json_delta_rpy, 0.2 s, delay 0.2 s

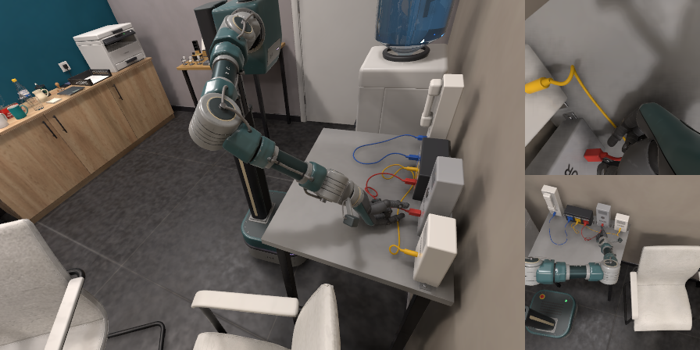R 564 -370 40, 92 38 -7, -7 -2 -100, 13, tips 15 26 124, 15 65 125, 6 43 74, -10 40 65, -22 40 57. Base. Camera 472 -906 624, -38 67 -64, 92 36 -17

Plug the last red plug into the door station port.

{"arm": {"position": {"x": -14.0, "y": -11.2, "z": 11.0}, "rotation": {"roll": -3.5, "pitch": 0.3, "yaw": 3.4}, "thumb": {"thumb_x": 0.2, "thumb_y": 1.4, "thumb_z": 0.1}}, "base": {"forward": -0.3, "left": 0.1, "turn_left": 0.0}}
